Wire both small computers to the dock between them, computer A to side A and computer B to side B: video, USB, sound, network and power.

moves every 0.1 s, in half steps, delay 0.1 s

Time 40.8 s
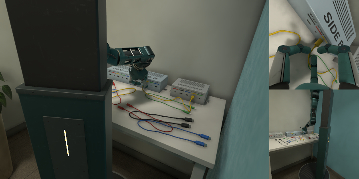C526 R519601481530583547595475483021t500481636i516510636m484509636e466539412

R427478534493466503500
R412488543489444504500
R413494545487434505500
R418498542486430503500
R418504540486430501500
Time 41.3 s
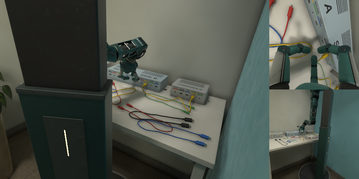C526 R500596488513587547596476518021t500481636i517510636m484509636e467538414

R416508540486432499500
R420518540487440498500
R429524536489452498500
R448528526494472499500
R466524517
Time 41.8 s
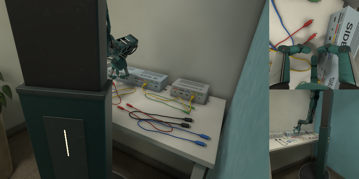C526 R479599498490592537571480567021t500481636i517510636m484509636e471536429

R485514507
R496504501
hold
hold
R500522500500498500500
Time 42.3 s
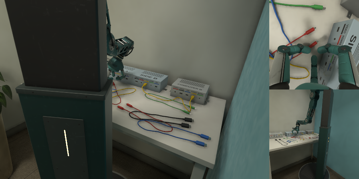C526 R475602500488593536568481571021t500481636i517510636m484509636e470535431

R500542500
R500548500
R500540500
R500528500
R500518500t500503500i498499500m502499500
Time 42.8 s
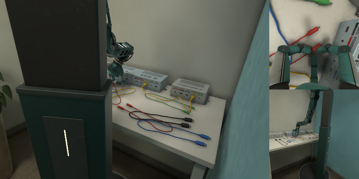C526 R475611500488593536567481571021t500481636i517510636m484509636e471534433

R500512500t500504500i496498500m504498500
R500510500t500501500i499500500m501500500
Rt500503498i496498498m504498497
Rt500505496i492495496m507496495
Rt500505497
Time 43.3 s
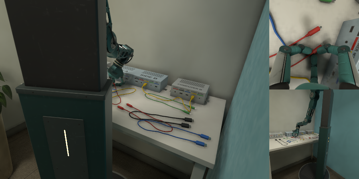C526 R475614501488592537567481571016t500484636i515509635m486508635e472534435

R499504496498500500500t500505497i493496497m506496496
R499504496
Rt500506497i497498501m507496496
Rt500505498i497498501
R500498500
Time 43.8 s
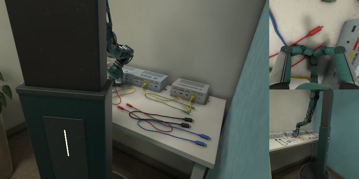C526 R475614500488593536567481571003t500488634i506504629m490506633e472534435

R500494500t500506497m507496496
R500488500i497498500m508495495
R498476500t500507496i496498499
R500460500t500506497i497498500m507496496
R500454500t500505497i499499500m506496496
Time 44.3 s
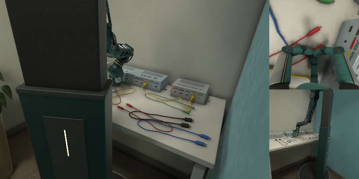C526 R475611500488593536567481571002t500489636i505503632m491505635e471534434

R500460500t500505497i498499500
R500474500m507496496
hold
Rt500505497i497498499
Rt500506497
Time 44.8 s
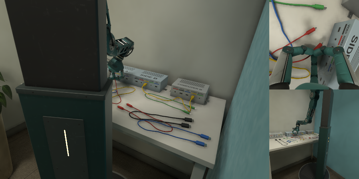C526 R475603500488593536567481571001t500490636i506503633m491505636e470535432

hold
R492488500500502500500
R476470501502506500500
R462464501505522503500
R453472499511544504500
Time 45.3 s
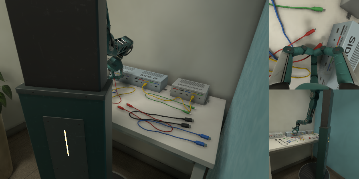C526 R473601500489593536569481570001t500490637i505503634m491505636e469536430

R449488499515558503500t500507496i496498497m508495494
R451502501517564503500
R465516511517564503500t500507495i495497496m509495493
R483528517516564501500t500508494i493496495m510494492
R501534526516560499500m511494491
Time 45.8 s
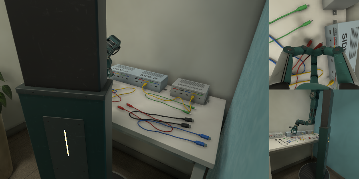C526 R462598501507588548593477528001t500491637i506503634m491505637e463538414

R510534531514552497500
R514526532509538496500t500509494
R516514532506518497500
R515506524t500508495i495497496m510494493
Rt500506495i496498497m508495494
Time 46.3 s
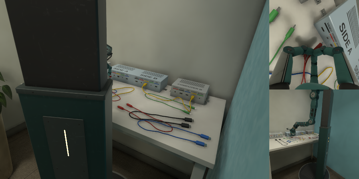C526 R464605509528582549596474488001t500491637i505503634m491505637e462539414

hold
hold
R505502505500502502500t500507496
R510502510
R511502514
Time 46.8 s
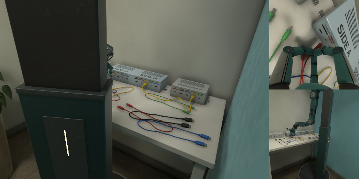C526 R466605510528582549596475488001t500490637i505503634m491505637e462538416

R508500513
R506500509
R505500507
R505500507
R506500511
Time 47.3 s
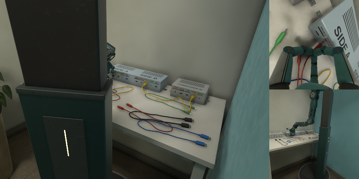C526 R468606513528583549596475487001t500491637i505503634m491505637e463538419

Rt500507495i495497497m509495493
Rt500508494i494497496m510494492
Rt500509494i493496495m511494492
Rm511493491
R503498507t500511492i491495493m513492489
R506498511t500515488i485491487m519489482
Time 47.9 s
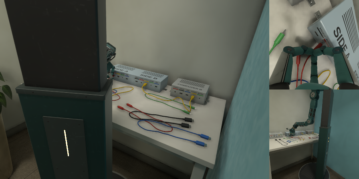C526 R468606514528583549596475487001t500491637i505503634m491505637e463538420

R511498516t500516486i484491485m521488480
R514498522t500517486
R515496526502502500500i484491485
R515496526
R517496527
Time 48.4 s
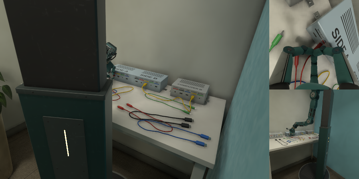C526 R469606515527583548596476487000t500491637i505503634m491505637e463538422

R518496529
R517496527
R511496516
R505498507
R500500500
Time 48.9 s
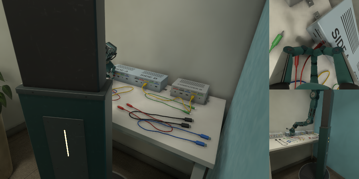C526 R469606515528583548596476487000t500491637i505503634m491505637e463538422

R497500496
R497500496
Rt500516487i485491486m519489481
Rt500513490i488493490m516491486
Rt500514490i488493489m517490485
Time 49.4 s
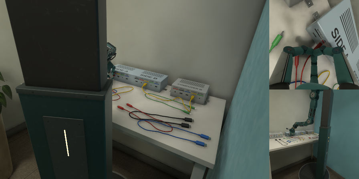C526 R469606515528582549596475486000t500491637i505503634m491505637e463538420

Rt500514489i487492488m517490484
Rt500509492i492495493m512493489
Rt500499496i502501498m502499495
Rt500493499i509505502m494503499
Rt500492500i510506503m493504500
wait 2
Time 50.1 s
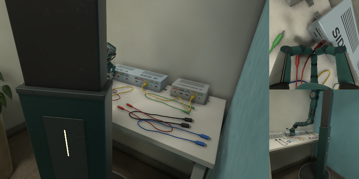C526 R469606515528582549596475486012t500485636i512507635m488507636e463538420

Ri501501500
R500500500
R497496493
R491490485t500499500i501501500m499501500
R487476476
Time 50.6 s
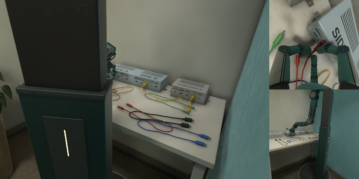C526 R468605514528582549596475486019t500482636i515509636m485509637e463538419

R481462475500498500500
R461458489498496500500
R438464508493488503500
R409478525481470506500
R390494533469452508500
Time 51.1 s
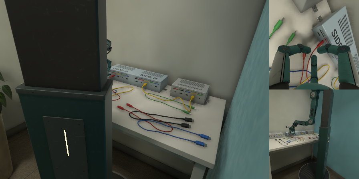C526 R460597511526584549597476490021t500481636i516509637m484509637e462538416

R392512533467450508500
R411526525472460505500
R440530515484476503500
R463526507
R482516501
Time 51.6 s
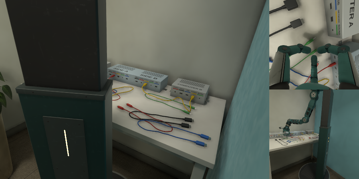C526 R436601518507594534594482528021t500481636i516509637m484509637e457533438

hold
hold
hold
hold
R500520500
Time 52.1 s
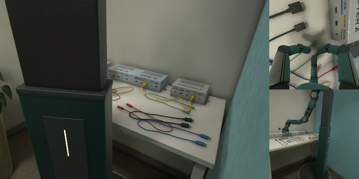C526 R434603518506594534594483529021t500481636i516509637m484509637e457533439

R500540498
R500548498
R500542500500502500500
R500530500
R500516500500500500500t500503500i498499500m503498500
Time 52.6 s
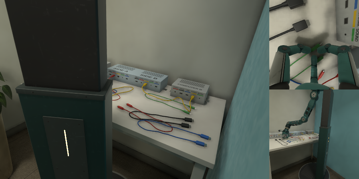C526 R434611517507594534594483529021t500481636i516509637m484509637e456532442

R500510498t500501499i498499499m502499499
R500508500t500504498i495497497m505497497
Rt500506496i491495495m508495494
Rt500507496i491495494m509495493
Ri493496497m507496496
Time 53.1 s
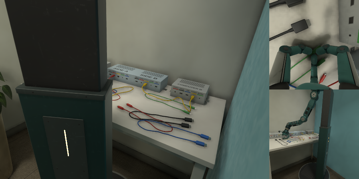C526 R434614518507594534594483529010t500486634i512507633m489506634e456531443

Rt500504498i498499500m505497497
Rt500505497i500500502m505497497
R500500500t500507496i499499502m506496497
R500498500m506496497
R500494500t500507496m507495496
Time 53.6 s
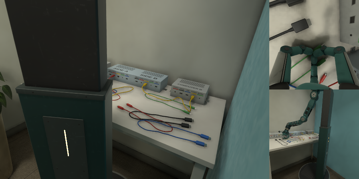C526 R434614518507594534594483529004t500487635i506504630m491505633e456531443

R500488500t500508495i498499501m508494495
R500476500m508494494
R500460500t500507497i495497498m508495495
R500456500
R500460500i494497497m509495494
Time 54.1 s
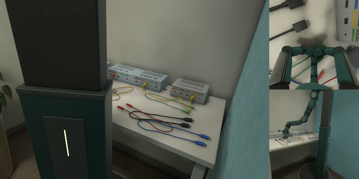C526 R434609517507594534594483529001t500490635i506503632m491505635e456532441

R502474500t500507496
hold
Ri493496495m510494492
hold
hold
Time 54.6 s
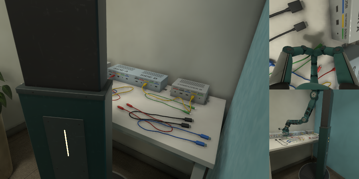C526 R434603517507594534594483529001t500490636i506503633m491505636e457533439

Rt500508495
R496496501
R486476503502504500500i493496495m510494492
R475460507506510499500
R470482514514528497500
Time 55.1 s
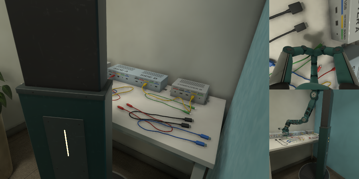C526 R433602518507594534595483528001t500491636i506503634m491505636e456533439

R474516525524544496500
R491536530525546493500
R509536535521536494500
R517526535511522496500
R518516531
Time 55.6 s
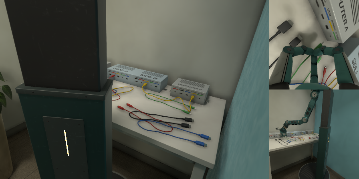C526 R430604524524587544597476494001t500491636i506503634m491505636e452533437

R512504518
R505502505
hold
hold
R503500504506500499500
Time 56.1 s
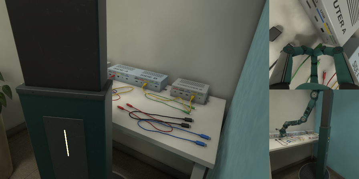C526 R432606529526586545597476490001t500491636i506503634m491505636e452532441

R508500509507498497500
R510502510507498497500
R508500513
R506500509
R504498509
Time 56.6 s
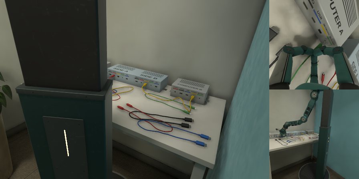C526 R434606531527583549596475490001t500491636i506503634m491505636e452532441

R505500507
R506500509
R503500507
hold
hold
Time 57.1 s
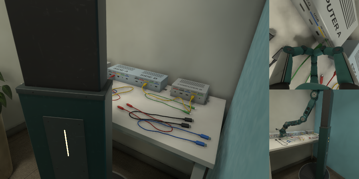C526 R435606532527583548596475490001t500490636i506503634m491505636e452531443

hold
hold
R506498509t500512491i488493490m515491487
R511498516t500515488i484491486m519489482
R512498520i484491485m520489481
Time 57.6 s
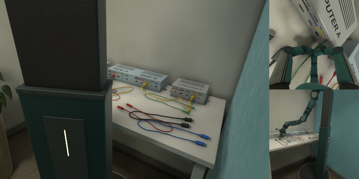C526 R435606533527583548596475490001t500491636i505503634m491505636e452531443

R515496524
R515496526
R517496527
hold
hold
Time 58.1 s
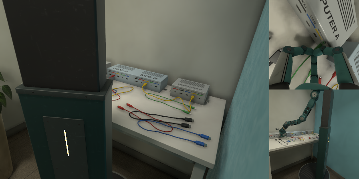C526 R436606534527584548596475491001t500490636i505503633m491505636e452529446

R509498515t500516488
R503498504
R497500496
R497500493
R495500493t500501500i501500503m501500500
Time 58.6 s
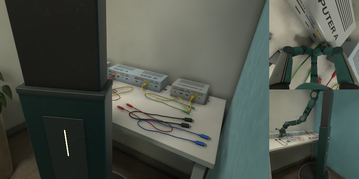C526 R436606535527583549596475490000t500490637i505503633m491505636e453530445

Ri498499503
R497502494t500500499
Ri496498501
Rt500499499i505503500m500500499
Rt500494499i512507499m495503499
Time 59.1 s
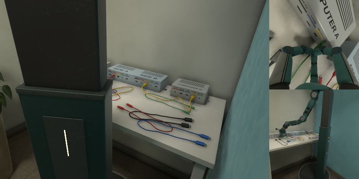C526 R435605534527583549596475489001t500489637i505503637m491505637e452530444

Rt500494499m494503499
Rt500495500i507504501
Ri502501501
hold
R500498500
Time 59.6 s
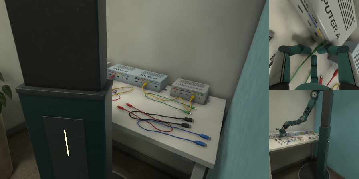C526 R435606534527583549596475490018t500483636i515509636m485509636e452530444

R497496494
R493490487t500498500i501501500m499501500
R487476476
R485460472t500499500
R488452478
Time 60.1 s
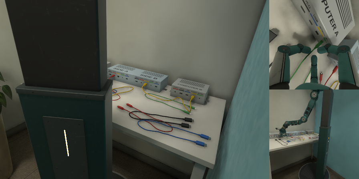C526 R433602530527583549596475490021t500481636i516509636m484509636e453532440

R493450487
R493440487
R491434483
R485448476
R485474472
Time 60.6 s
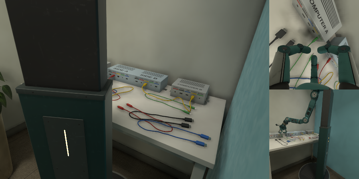C526 R431587526527583549596475490021t500481636i517510636m484509636e453534434

R488490480
R497498493
hold
hold
hold
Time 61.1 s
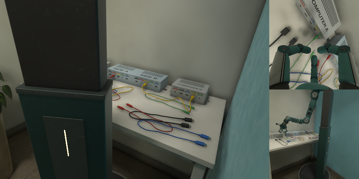C526 R429585523527583549596475490021t500481636i517510636m484509636e453535431

hold
B497500500
B489500500
B477500500
B465500500
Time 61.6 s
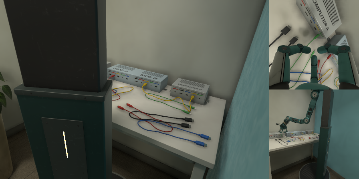C526 R429586521527583548596475490021t500481637i517510636m484509636e453535429

B454500500
B445500501
B438500501
B433500501
B432500501
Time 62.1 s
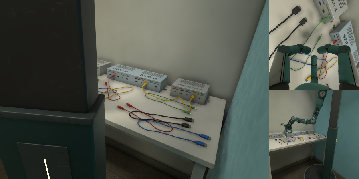C526 R427585493527583549596475490021t500481636i517510636m484509636e451535405

B432500501
B435500501
B440500500
B448500500
B457500500
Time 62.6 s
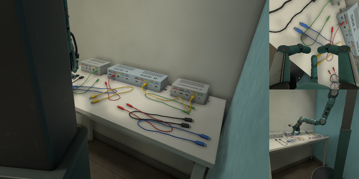C526 R424585460527583549596475490021t500481636i517510636m484509636e449535371

B468500501
B480500500
B491500501
B499500506
B501500517
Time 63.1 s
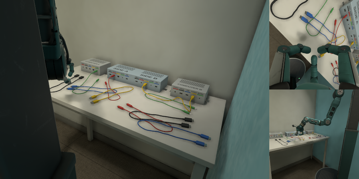C526 R423585447527583549596475490021t500481636i517510636m484509636e448535356

B501500529
R498500498 B500500541
B500500551
R497498496 B499500560
B500500568
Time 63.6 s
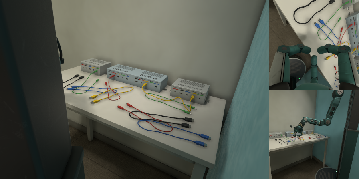C526 R406585443520583552597475503021t500481636i517510636m484509636e443535356

R498500500 B500500574
B500500579
B500500582
B500500583
B500500583
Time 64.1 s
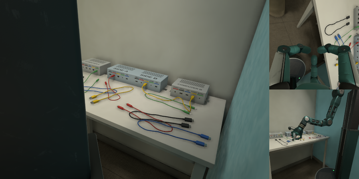C526 R372585424505583555592475529021t500481636i517510636m484509636e433535351

B500500581
R500500500 B500500578
B500500572
B500500565
B500500556
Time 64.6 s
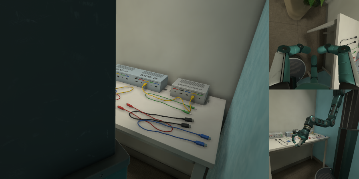C526 R345585397490583555581475553021t500481636i517510636m484509636e423535343

B500500546
R502500502 B500500536
R503500504 B500500525
B500500513
R501500504 B503500500
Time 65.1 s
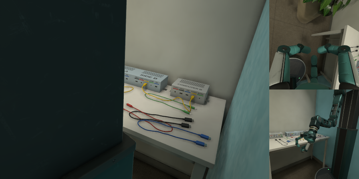C526 R335585382482583553573475564021t500481636i517510636m484509636e419535338

R500500502 B510500489
B520500477
R499502504 B531499466
B541498456
R498504509 B549498448
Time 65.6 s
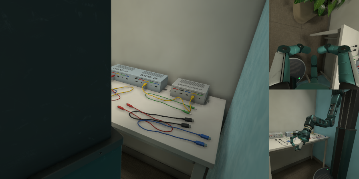C526 R334585396486583554577475559021t500481636i517510636m484509636e416535345

B556497442
B563496435
B567496430
B570495428
R501502504 B572495425
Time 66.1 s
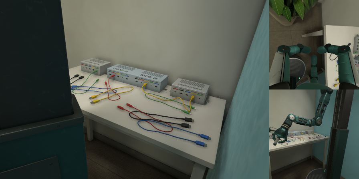C526 R337585447499583556588475540021t500481636i517510636m484509636e405535376

B572495425
B570495428
B566495430
B562496436
B555497444
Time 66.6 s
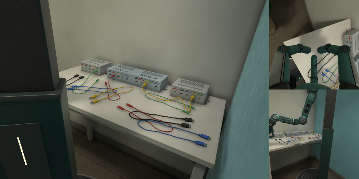C526 R357586507515583554596475513021t500481636i517510636m484509636e403535424

B548497451
R499498496 B540498459
B530498470
B520499481
R499496494 B509499491
